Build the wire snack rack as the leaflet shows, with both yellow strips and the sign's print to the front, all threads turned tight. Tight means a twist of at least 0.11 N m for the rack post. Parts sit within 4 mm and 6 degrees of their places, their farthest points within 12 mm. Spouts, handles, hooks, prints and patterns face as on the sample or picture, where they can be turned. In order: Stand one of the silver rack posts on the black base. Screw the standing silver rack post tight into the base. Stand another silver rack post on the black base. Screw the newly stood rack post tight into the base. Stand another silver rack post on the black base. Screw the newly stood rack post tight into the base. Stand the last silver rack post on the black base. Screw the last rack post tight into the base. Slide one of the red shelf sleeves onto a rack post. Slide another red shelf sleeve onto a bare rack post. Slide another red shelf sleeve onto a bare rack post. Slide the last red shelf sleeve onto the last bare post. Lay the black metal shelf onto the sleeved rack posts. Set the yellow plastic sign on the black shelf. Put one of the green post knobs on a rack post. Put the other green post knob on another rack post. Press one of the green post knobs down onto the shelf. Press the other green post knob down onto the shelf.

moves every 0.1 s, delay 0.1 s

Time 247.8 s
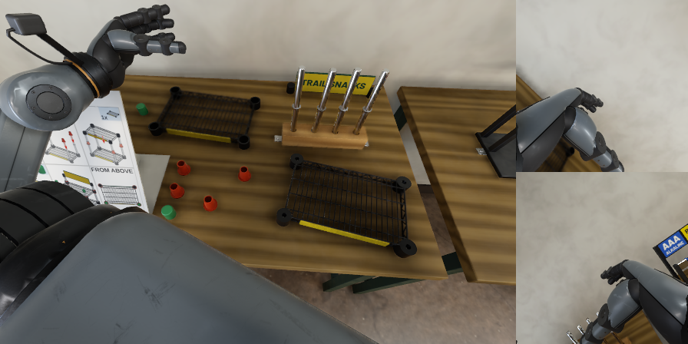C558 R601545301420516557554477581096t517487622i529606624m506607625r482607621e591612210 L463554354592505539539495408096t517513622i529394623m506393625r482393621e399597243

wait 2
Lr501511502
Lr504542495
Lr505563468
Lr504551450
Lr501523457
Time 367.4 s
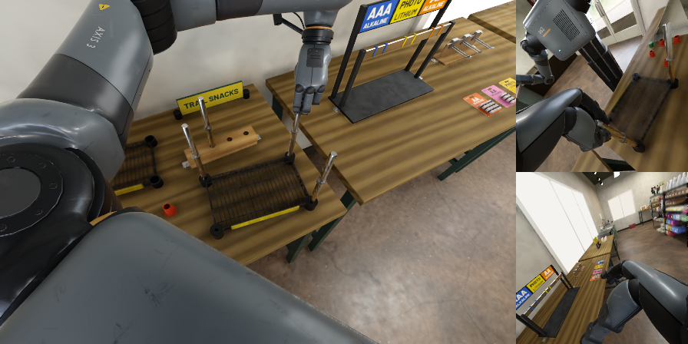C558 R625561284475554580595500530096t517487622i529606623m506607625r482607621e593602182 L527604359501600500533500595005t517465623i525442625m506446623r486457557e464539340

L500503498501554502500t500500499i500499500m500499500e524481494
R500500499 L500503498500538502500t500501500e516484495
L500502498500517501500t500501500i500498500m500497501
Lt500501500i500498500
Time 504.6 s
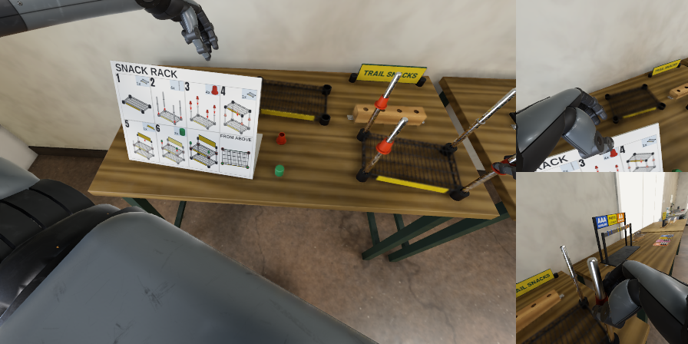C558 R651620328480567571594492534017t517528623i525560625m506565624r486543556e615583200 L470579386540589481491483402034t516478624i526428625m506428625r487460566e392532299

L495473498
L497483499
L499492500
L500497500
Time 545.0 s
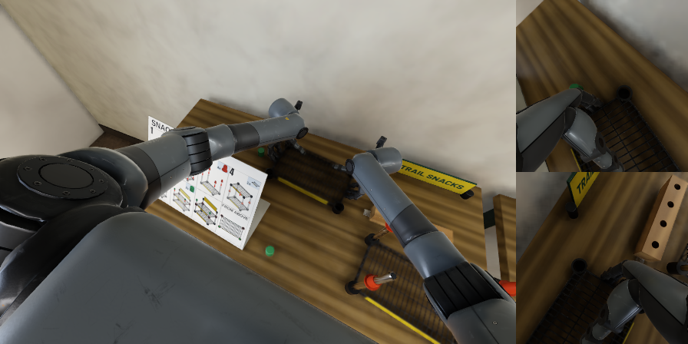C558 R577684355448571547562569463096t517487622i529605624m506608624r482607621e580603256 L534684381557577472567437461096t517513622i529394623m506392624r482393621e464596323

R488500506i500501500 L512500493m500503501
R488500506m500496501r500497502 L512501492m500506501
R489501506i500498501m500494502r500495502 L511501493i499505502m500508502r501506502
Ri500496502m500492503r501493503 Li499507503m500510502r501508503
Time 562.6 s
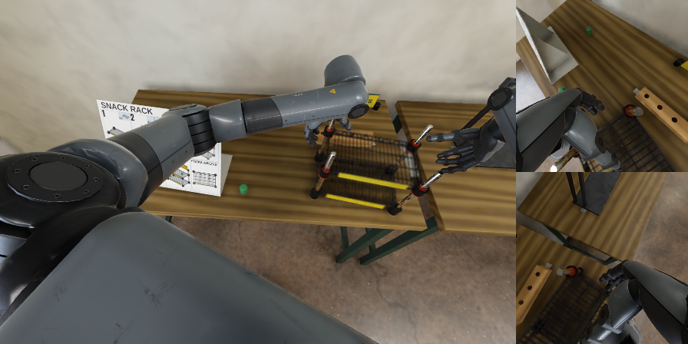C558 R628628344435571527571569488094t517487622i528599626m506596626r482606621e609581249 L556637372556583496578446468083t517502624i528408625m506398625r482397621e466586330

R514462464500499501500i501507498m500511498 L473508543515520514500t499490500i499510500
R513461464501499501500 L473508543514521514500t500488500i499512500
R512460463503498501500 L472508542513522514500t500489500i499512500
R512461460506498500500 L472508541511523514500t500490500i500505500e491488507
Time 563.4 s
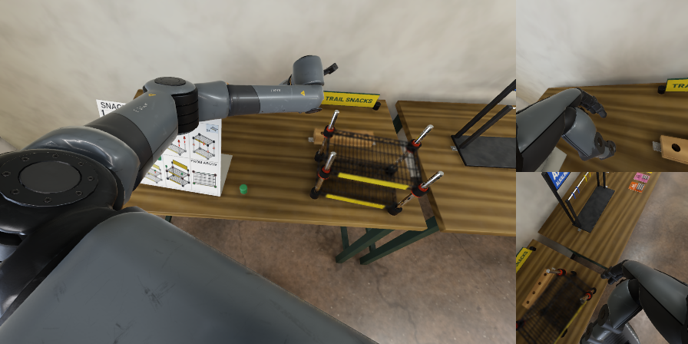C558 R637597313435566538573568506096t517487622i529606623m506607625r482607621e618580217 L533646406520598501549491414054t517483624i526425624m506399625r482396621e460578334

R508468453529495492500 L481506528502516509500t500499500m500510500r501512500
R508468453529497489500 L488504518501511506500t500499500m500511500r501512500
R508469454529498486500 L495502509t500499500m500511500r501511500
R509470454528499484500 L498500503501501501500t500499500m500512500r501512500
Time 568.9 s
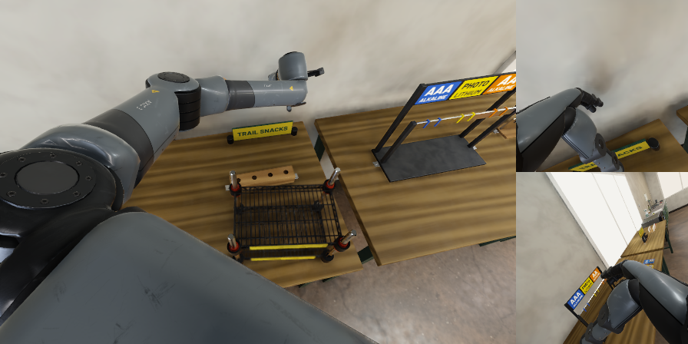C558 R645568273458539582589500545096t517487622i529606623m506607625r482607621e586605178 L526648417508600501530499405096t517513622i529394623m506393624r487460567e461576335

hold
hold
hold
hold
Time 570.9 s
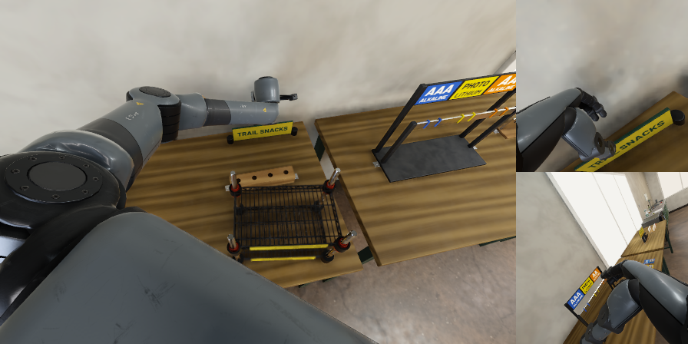C558 R645568273458539582589500545096t517487622i529606623m506607625r482607621e586605178 L508666415500600500516500401045t517484624i526423625m506422624r487460567e450582333

L499500500500500500500t500499500i500502500m500501500
Lt500491499i500506499m500506499r500500498
Lt500498500i500501500m500501500r500500499
Li500499500
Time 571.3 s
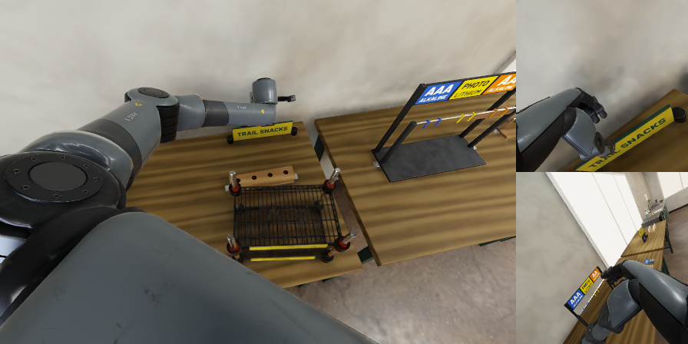C558 R645568273458539582589500545096t517487622i529606623m506607625r482607621e586605178 L507666415500600500516500401039t517481623i526426625m506425624r487460567e450582333

L500501499t500503500r500500501
L500504493500501500500
L500509488500502500500
L499516491500502500500e499504498
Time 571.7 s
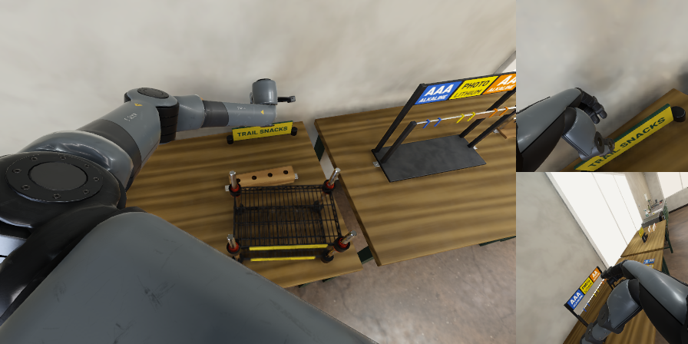C558 R645568273458539582589500545096t517487622i529606623m506607625r482607621e586605178 L507667414500600500515500401039t517481623i526425625m506425624r487460567e449582332

L500522497
L501524500
L500524500
L500520500
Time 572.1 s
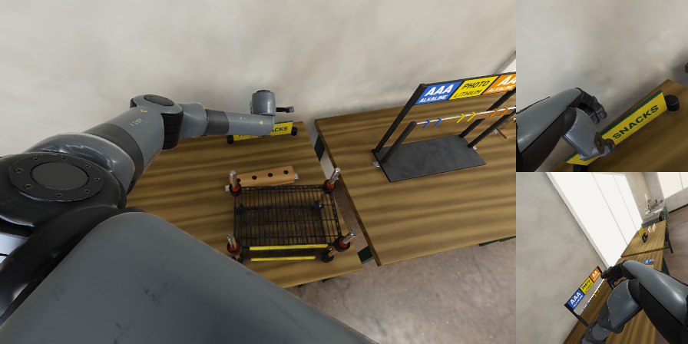C558 R645567273458539582589500545096t517487622i529606623m506607625r482607621e587605178 L507675412500600500514500401040t517481623i526425625m506425624r487460567e451585331

L500515500
L500507500
hold
hold
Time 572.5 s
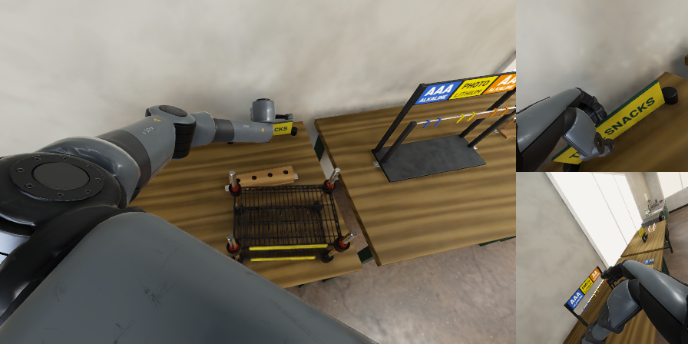C558 R645568273458539582589500545096t517487622i529606623m506607625r482607621e586605178 L507682412500600500514500401040t517481623i526425625m506425624r487460567e456589329

Lt500497500i500502500m500503500
Lt500495500i500505500m500505500
hold
Lt500496500i500505500m500505500
Lt500497500i500505500m500505500
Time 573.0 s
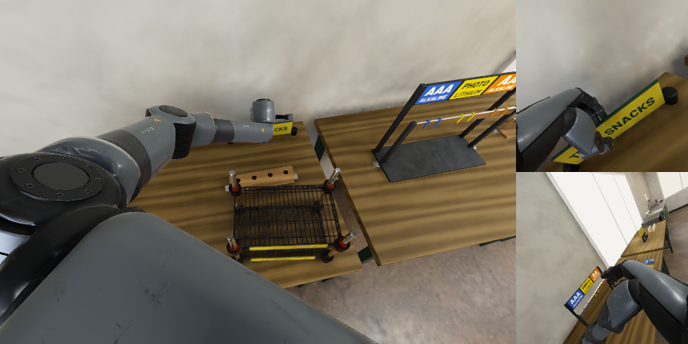C558 R645568273458539582589500545096t517487622i529606623m506607625r482607621e586605178 L507682412500600500514500401032t517477623i526429625m506429624r487460567e456589329

Lt500497500i500505500m500505500
Lt500497500i500505500m500505500
Lt500497500i500505500m500505500
Lt500497500i500505500m500505500
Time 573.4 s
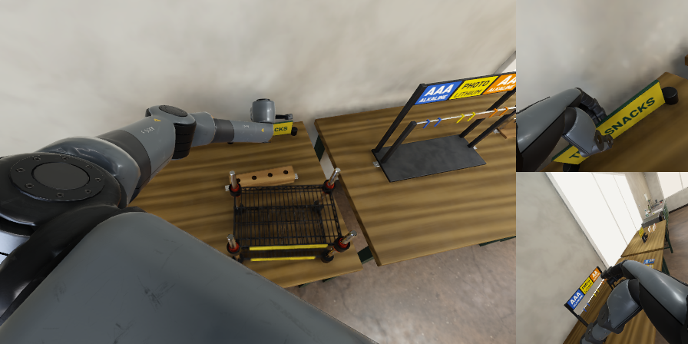C558 R645568273458539582589500545096t517487622i529606623m506607625r482607621e586605178 L507682412500600500514500401021t517474623i525436625m506436624r487460567e456589329

Lt500496500i500505500m500505500
Lt500496500i500505500m500505500
Lt500496500i500505500m500505500
Lt500496500i499505500m500505500
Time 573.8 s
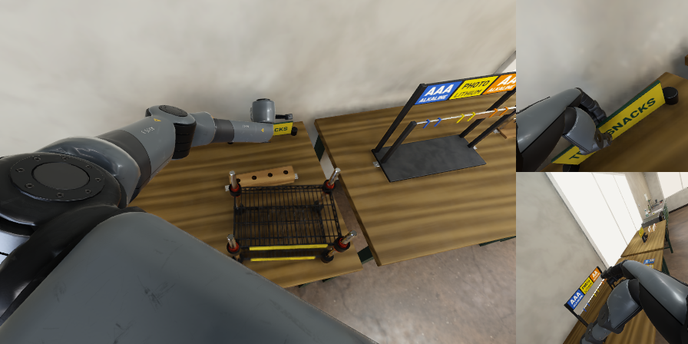C558 R645568273458539582589500545096t517487622i529606623m506607625r482607621e586605178 L507682412500600500514500401011t517469623i524442625m506442625r487460567e456589329

Lt500496500i499506500m500505500
Lt500496500m500505500
Lt500499500i500502500m500501500
Lt501485495i499508496m500506496r500500498
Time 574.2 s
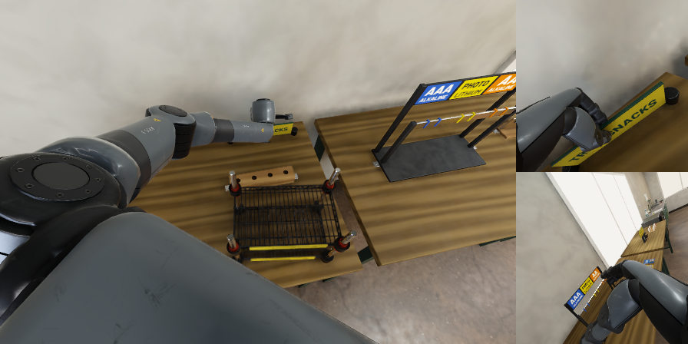C558 R645568273458539582589500545096t517487622i529606623m506607625r482607621e586605178 L507682412500600500514500401004t517467624i524447625m506447625r487460567e456589329

Lt503470487i499515493m500513492r500500497
Lt505462479i498519489m500518488r500500497
Lt506464480m500517489r500500497
Lt506464481i498521490m500519489r500500497
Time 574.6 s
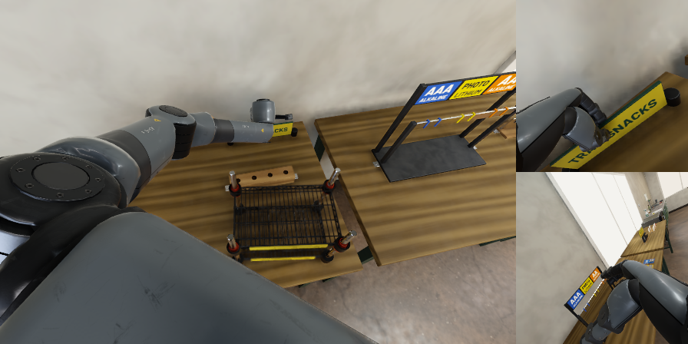C558 R645568273458539582589500545096t517487622i529606623m506607625r482607621e586605178 L507682412500600500514500401000t516464623i524447625m506447624r487460564e456589328

Lr500500497
Li498523489r500500497
L500498500
L500489500r500499497
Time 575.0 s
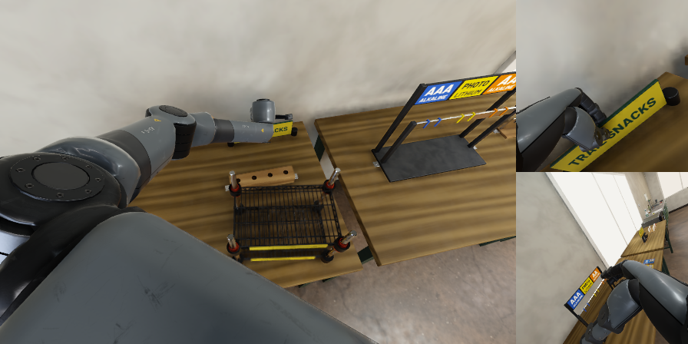C558 R645568273458539582589500545096t517487622i529606623m506607625r482607621e586605178 L507682412500600500514500401000t517463622i524447625m506448625r487460560e456589329

L500478499
L505467495e479482509
L512459489500501500500r500499499e479479510
L521460481500503500500e484481508
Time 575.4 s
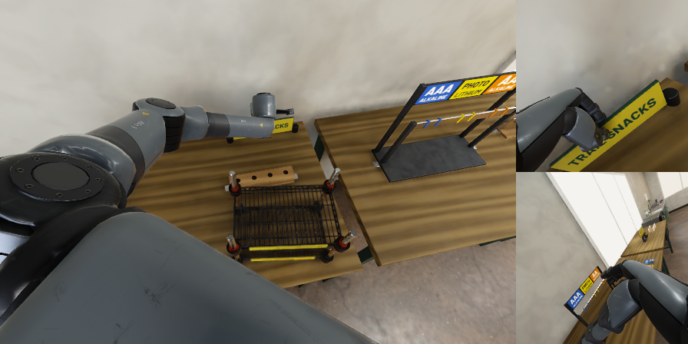C558 R645568273458539582589500545096t517487622i529606623m506607625r482607621e587605178 L509671410500600500514500401000t517463622i524447625m506448625r487459557e448582332

L528465475499503500500
L532467473499503500500
L532468472500504500500
L531469472500504500500
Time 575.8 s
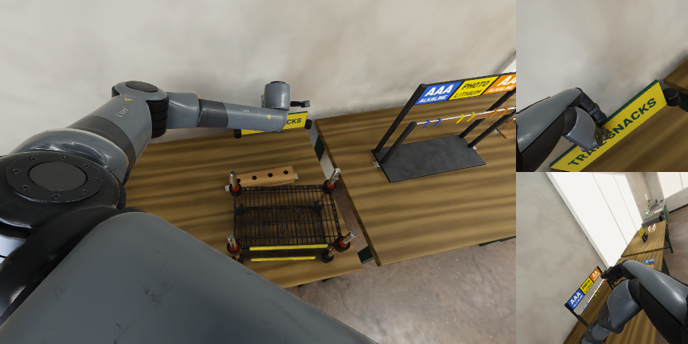C558 R645568273458539582589500545096t517487622i529606623m506607625r482607621e586605178 L520656400500600500509500400000t517463622i524447625m506448625r487458557e445578334

L531468473499503500500e506490505
L532467473499503500500e509489506
L532469472499504500500e511491505
L532468472500504500500e513492504
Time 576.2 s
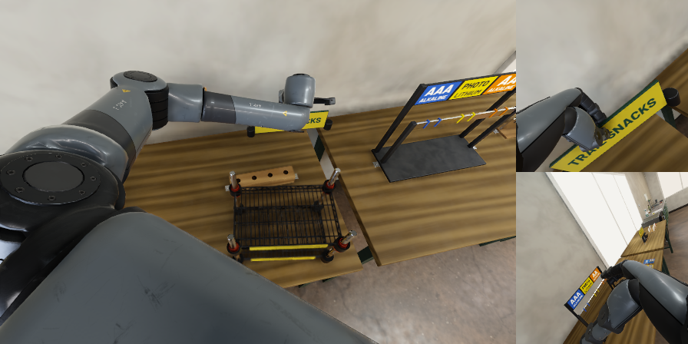C558 R645568273458539582589500545096t517487622i529606623m506607625r482607621e587605178 L532643390500600500504500400000t517463622i524447625m506448625r487458557e447575335

L532468472500504500500e516492504
L531469472499503500500e518492504
L531468472499503500500
L531467472500504500500
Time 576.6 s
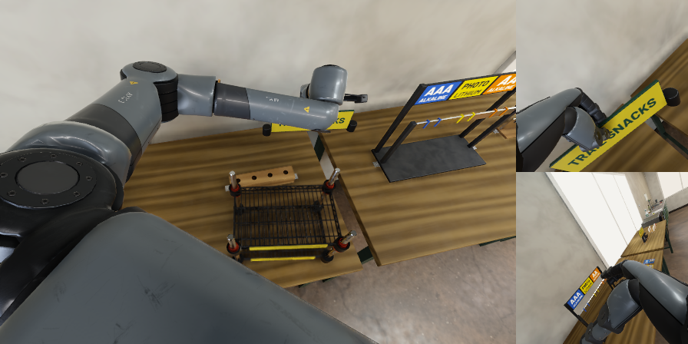C558 R645568273458539582589500545096t517487622i529606623m506607625r482607621e586605178 L545630377500600500498500400000t517463622i524447625m506448625r487458557e453571337

L531468472500504500500
L529470474500503500500
L527472477500503500500e523489501
L520479483
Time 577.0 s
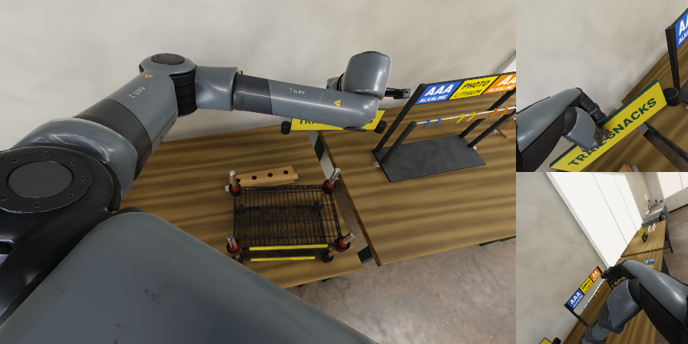C558 R645568273458539582589500545096t517487622i529606623m506607625r482607621e586605178 L559614364500600500492501400000t517463622i524447625m506448625r487458557e466567338

L513486488499502500500
L506493494
hold
hold
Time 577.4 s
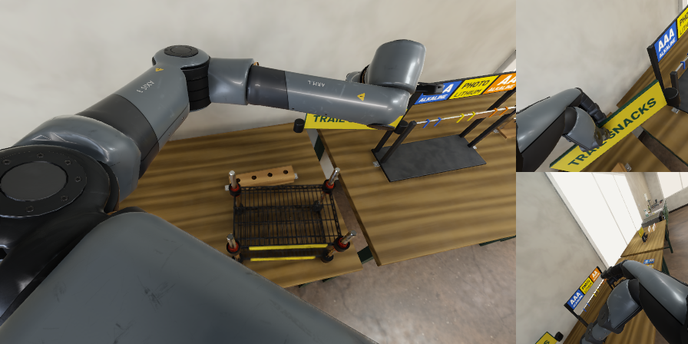C558 R645567273458539582589500545096t517487622i529606623m506607625r482607621e586605178 L564609360500600500490500401000t517463622i524447625m506448625r487458557e469565338

hold
L500499500
hold
B496500503
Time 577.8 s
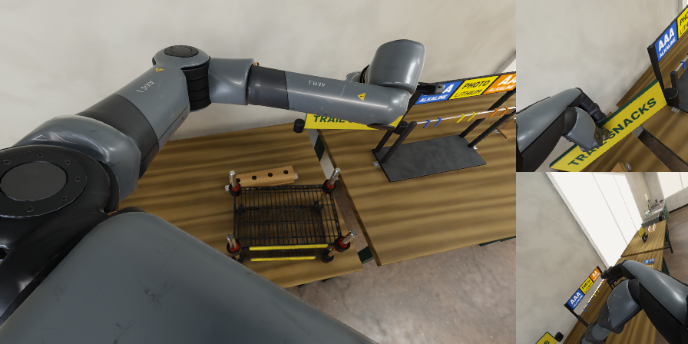C558 R645567273458539582589500545096t517487622i529606623m506607625r482607621e587605178 L564609360500600500490500401000t517463622i524447625m506448625r487458557e469565338

B486500511
B471499523
R496497496 L495497496 B457499534
R493496494 B447498540
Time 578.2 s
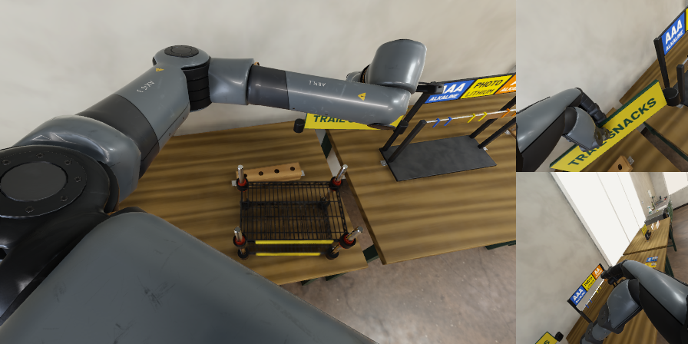C559 R645568273458539582589501546096t517487622i529606623m506607625r482607621e585605177 L563610359499600499490499401000t517463622i524447625m506448625r487458557e470565338

B442498542
B444498541
B449498537
Lt507465482i498523488m500519488r500499499 B460499530
